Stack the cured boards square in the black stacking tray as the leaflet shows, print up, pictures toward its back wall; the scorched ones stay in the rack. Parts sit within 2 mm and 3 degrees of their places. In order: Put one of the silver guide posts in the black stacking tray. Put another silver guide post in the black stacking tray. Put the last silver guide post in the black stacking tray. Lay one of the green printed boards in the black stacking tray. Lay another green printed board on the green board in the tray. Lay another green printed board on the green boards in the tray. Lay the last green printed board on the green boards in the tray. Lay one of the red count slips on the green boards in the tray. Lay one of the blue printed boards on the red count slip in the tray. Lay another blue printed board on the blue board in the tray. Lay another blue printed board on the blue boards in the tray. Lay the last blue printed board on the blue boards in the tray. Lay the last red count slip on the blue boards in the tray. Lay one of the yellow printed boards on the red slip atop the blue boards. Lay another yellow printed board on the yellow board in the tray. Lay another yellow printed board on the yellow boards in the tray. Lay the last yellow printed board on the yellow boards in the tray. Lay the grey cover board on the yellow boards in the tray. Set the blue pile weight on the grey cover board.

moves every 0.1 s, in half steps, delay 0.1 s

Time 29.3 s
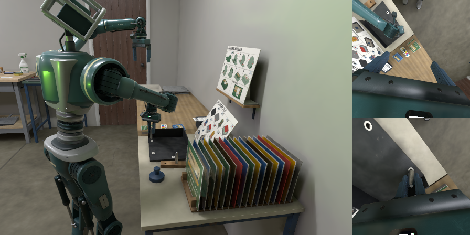C520 R470640569500600500406500534017e497570500 L452532594501600500422500563110e378490583

R502510501
R500510500
R500512500
R500512500
R501512498
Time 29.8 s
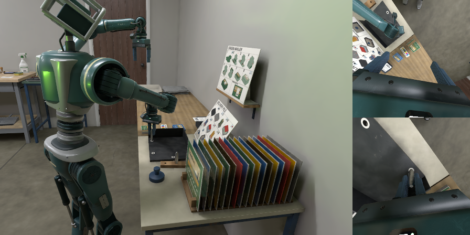C520 R470643569500600500406500534017e496571501 L452532594501600500422500563110e378490583

R501512498
R502516501
R502510501
R502506501
hold
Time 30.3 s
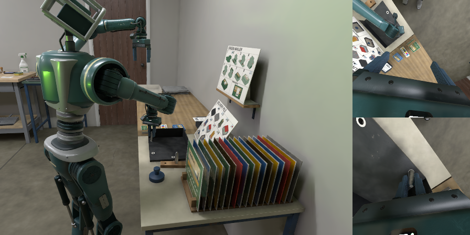C520 R470646569500600500406500534017e495572501 L452532594501600500422500563110e378490583

hold
R500500500
hold
hold
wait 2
R502500501500500500523
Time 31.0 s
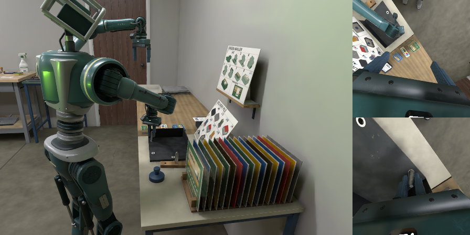C520 R470646569500600500406500534017e495572501 L452532594501600500422500563110e378490583

hold
hold
hold
hold
hold
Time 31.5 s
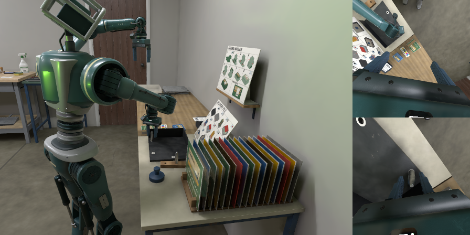C520 R471646569500600500406500534040e495572501 L452532594501600500422500563110e378490583

R500490500
R500470500
R506444492500502500500
R518422478500506500500
R537422457500510500500
R559444429499516502500
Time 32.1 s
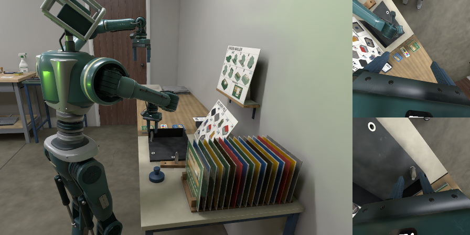C520 R472636568500600501406500535040e500567499 L452532594501600500422501563110e378490583

R577464407499522502500
R584476400498524499500
R584482400498524499500
R582490399497522501500
R585496396499524502500
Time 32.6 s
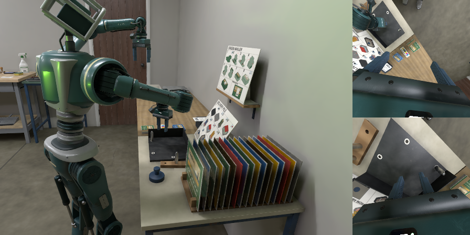C520 R491626545500600501414500552040e514561474 L452532593501600500422500563110e378490583

R585500398500524500500
R585500398500524500500
R582500399497522501500
R580502402498522499500
R575510409498520499500
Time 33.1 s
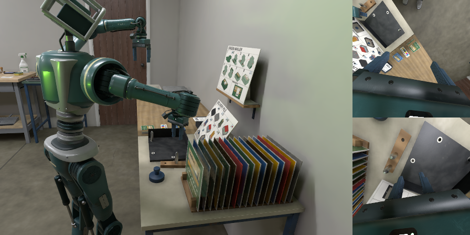C520 R513625519500600501427499569040e517555445 L452532594501600500422501563110e378490583

R560522427500516500500
R535538461500510500500
R512542486
R501526498
hold
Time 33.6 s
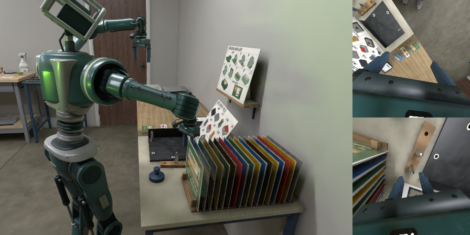C520 R525632504500600500436500577040e515553433 L452532594501600500422500563110e378490583

hold
hold
hold
R499522502
R498544503
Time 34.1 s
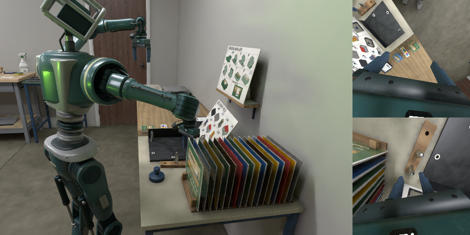C520 R525633504500600500436500577040e515554433 L452532594501600500422500563110e378490583

R499554502
R502548501
R500536500
R499524502
hold
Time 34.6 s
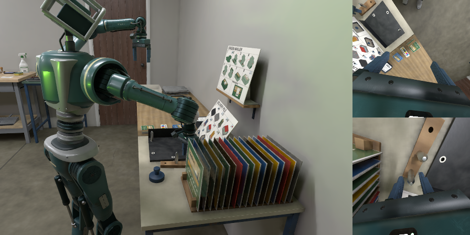C520 R525645504500600500436500577040e515558436 L452532594501600500422500563110e378490583

hold
hold
R501500498500500500460
hold
R500500500
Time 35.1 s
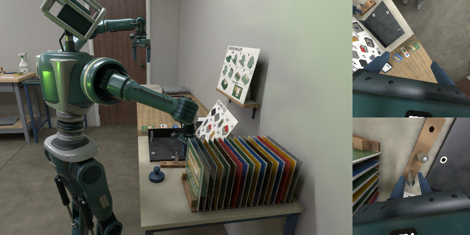C520 R525645504500600500436500577030e515559437 L452532594501600500422500563110e378490583

hold
hold
hold
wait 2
R500482500
R499458502
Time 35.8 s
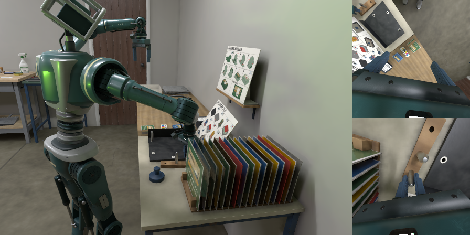C520 R525645504500600500436500577017e515559437 L452532594501600500422500563110e378490583

R495424504500498500500
R484402509500494500500
R455404527500486500500
R422422543500476500500
R399448554499468502500e513496548
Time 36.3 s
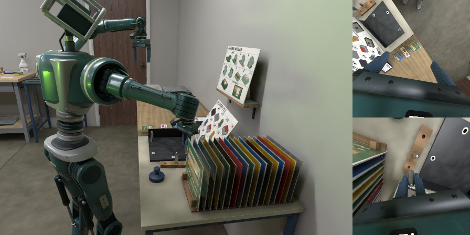C520 R521627506500600501432500574017e515553433 L452532593501600500422500563110e378490583

R393466560499466502500
R390490560499466502500
R390514560500466500500
R395538556500466500500
R403556552502470501500
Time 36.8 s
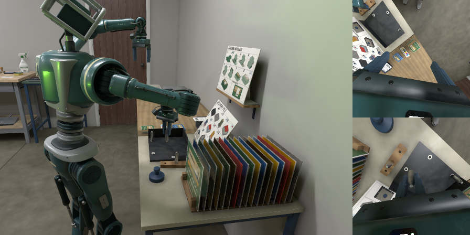C520 R493621521500600500414501550017e518556451 L452532594501600500422500563110e378490583

R428572538502478501500
R454578524502486501500
R479568510
R493548503500498500500
R500524500
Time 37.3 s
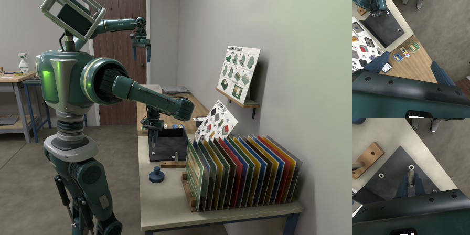C520 R477638530500600500406500534017e513568466 L452532594501600500422500563110e378490583

R501508498
hold
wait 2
R500502500
R500504500
R499508497
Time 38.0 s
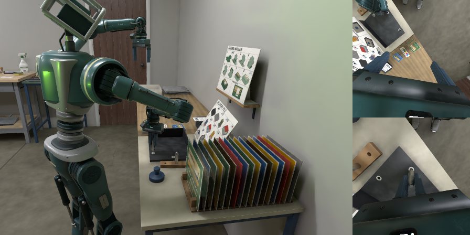C520 R477641530500600500406500534017e513569466 L452532594501600500422500563110e378490583

R498508499
R500508500
R500508500
R500510500
R500512500
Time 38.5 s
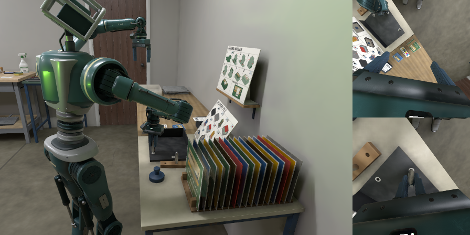C520 R477643530500600500406500534017e512570466 L452532594501600500422500563110e378490583

R500512500
R500510500
R500508500
hold
hold
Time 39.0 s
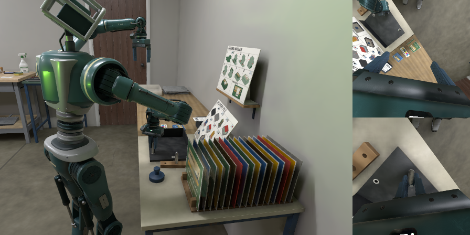C520 R477646530500600500406500534017e512571467 L452532594501600500422500563110e378490583

R500500500500500500523
R500502500
hold
hold
hold
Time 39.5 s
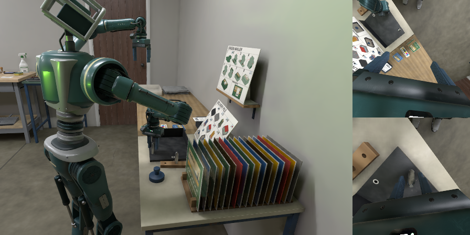C520 R477647530500600500406500534040e512571467 L452532594501600500422500563110e378490583

R500484500
R500460500
R509432494
R521412483
R548414463
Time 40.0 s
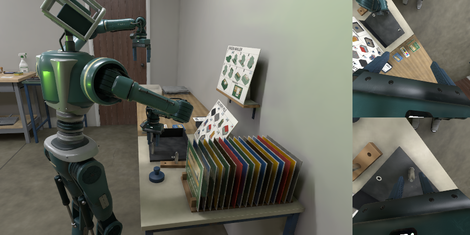C520 R477639529500600500406500534040e513568465 L452532594501600500422500563110e378490583

R574434442
R593462426
R602482420
R598498422
R589510428
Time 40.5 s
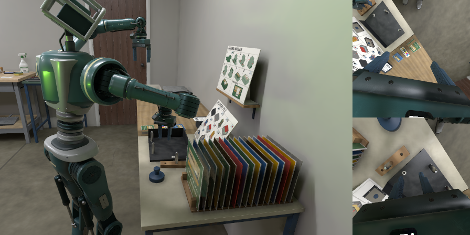C520 R496624514500600500406500534040e517555443 L452532593501600500422500563110e378490583

R565526445
R534542472
R510540492
R502522501
hold
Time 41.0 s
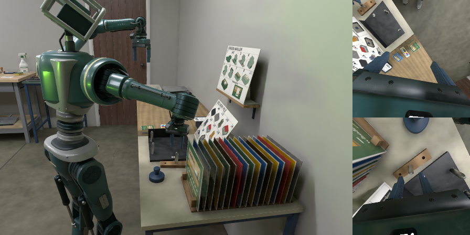C520 R510631503500600500406500534040e515553432 L452532594501600500422500563110e378490583

hold
hold
R500504500
R499524502
R499546502
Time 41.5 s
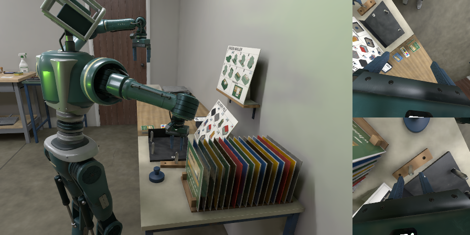C520 R510633503500600500406500534040e515553432 L452532594501600500422500563110e378490583

R500556500
R500552500
R500538500
R500524500
R500512500
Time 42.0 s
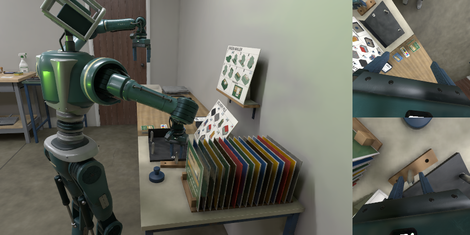C520 R510645503500600500406500534040e515558435 L452532594501600500422500563110e378490583

hold
hold
R500500500500500500460
hold
hold
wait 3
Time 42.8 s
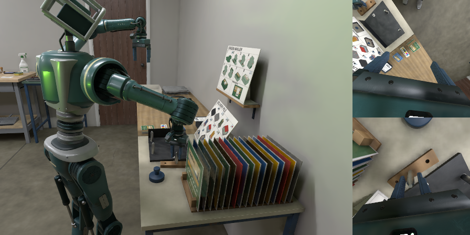C520 R510646503500600500406500534027e515559436 L452532594501600500422500563110e378490583

hold
hold
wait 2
R500482500
R500460500
R501426503e504464483
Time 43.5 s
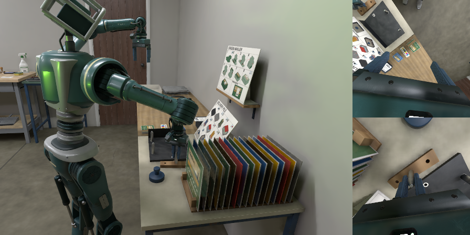C520 R510645503500600500406500534017e515558435 L452532594501600500422500563110e378490583

R497408515
R488432555
R481480591
R482526585
R490554554
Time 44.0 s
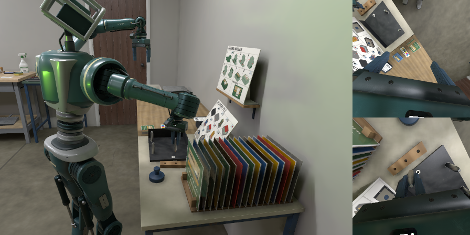C520 R508629513500600500406500534017e517555441 L452532593501600500422500563110e378490583

R494558520
R497546505
R500524500
hold
hold
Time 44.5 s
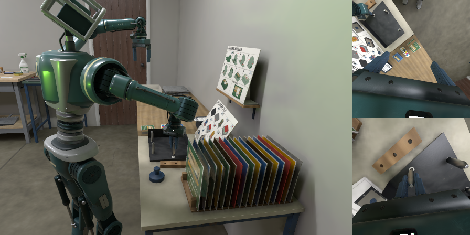C520 R506641520500600500406500534017e516561450 L452532594501600500422500563110e378490583

hold
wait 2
R500502500
R499506502
R498510503
R499510502
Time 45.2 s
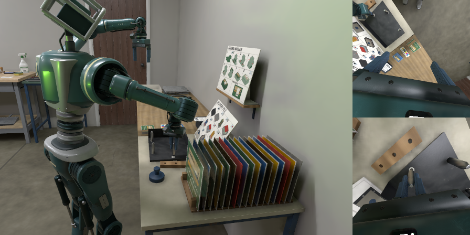C520 R506642521500600500406500534017e516562450 L452532594501600500422500563110e378490583

R500510500
R498512499
R498512499
R500512500
R500510500
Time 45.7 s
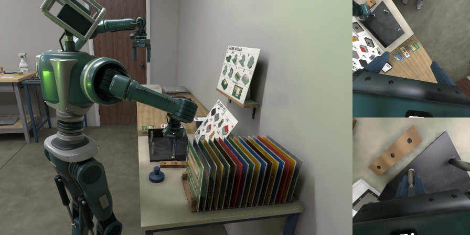C520 R506645521500600500406500534017e516563451 L452532594501600500422500563110e378490583

R500510500
R500508500
hold
R500502500
hold
hold
R500500500
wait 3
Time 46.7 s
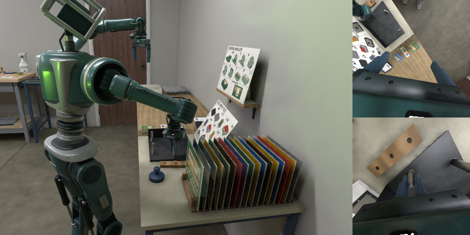C520 R506647521500600500406500534017e515564452 L452532594501600500422500563110e378490583

R500500500500500500523
hold
hold
hold
R500498500
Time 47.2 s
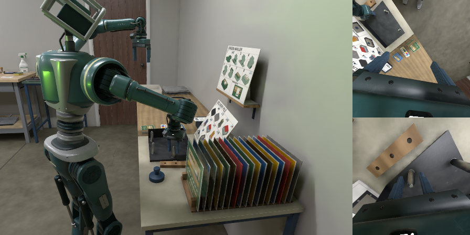C520 R506647521500600500406500534040e515564452 L452532594501600500422500563110e378490583

R500480500
R501454498502502501475
R504422491502512501500
R507398476500526500500
R517392451498552499500
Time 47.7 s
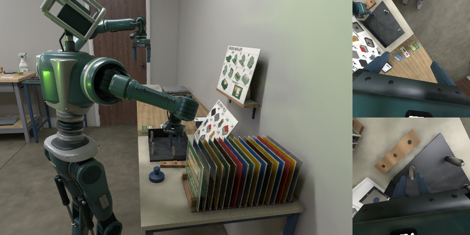C520 R507635519500600501408500539023e516560448 L452532594501600500422500563110e378490583

R522402426497578501500
R527410412499590502500
R528412410499594502500
R529418408497596501500
R528424407497598501500
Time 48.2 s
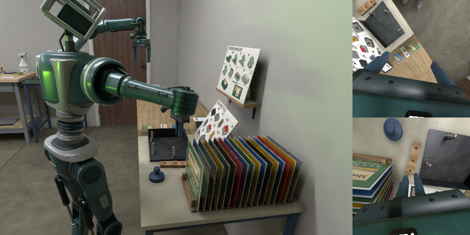C520 R513610499500600500457500590015e514547427 L452532593501600500422500563110e378490583

R529434406497598501500
R530442404497600501500
R530452404499600502500
R530458404499602502500e438476428
R530468404497602501500e437482437
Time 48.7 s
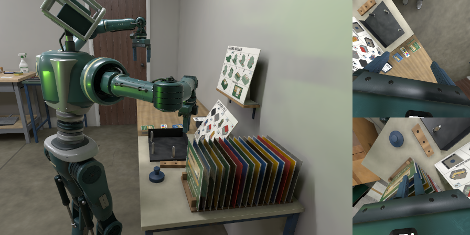C520 R520594474499600500543500590015e501536404 L452532594501600500422501563110e378490583

R529478406497602501500
R529488406497598501500
R527496412498592499500
R519524438498564499500
R509550470500532500500
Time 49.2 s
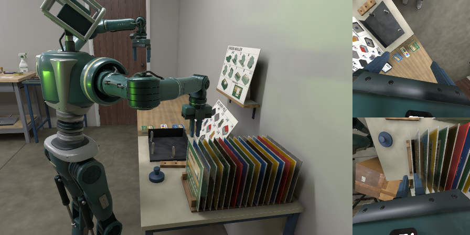C520 R527591451499600500597501525015e485531391 L452532594501600500422500563110e378490583

R501544491
R501520498
hold
hold
hold
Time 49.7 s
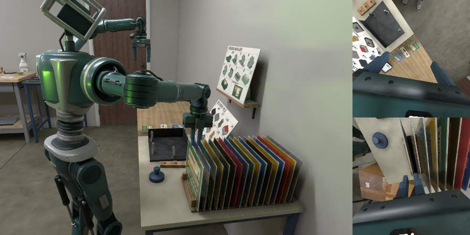C520 R528598449498600500598502517015e483530390 L452532594501600500422500563110e378490583

R502524504
R502548504
R503556502
R503546499498502499500
R500532500e510508507
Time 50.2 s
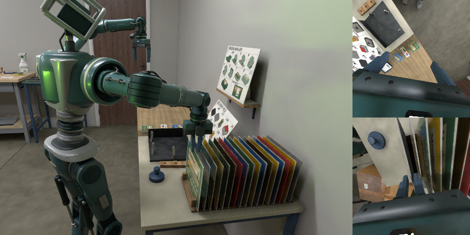C520 R528607449498600500598502518015e485530391 L452532594501600500422500563110e378490583

R500518500500500500500e505506503
R500508500e502506501
hold
hold
R500500500500500500485
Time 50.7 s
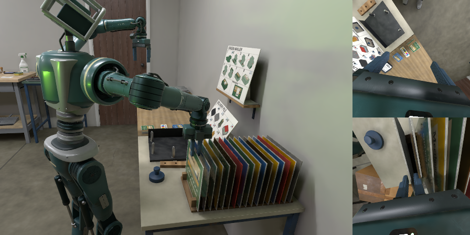C520 R529610449498600500599502517015e487531392 L452532594501600500422500563110e378490583

hold
hold
hold
hold
hold
R502484501 L495502489492500487460
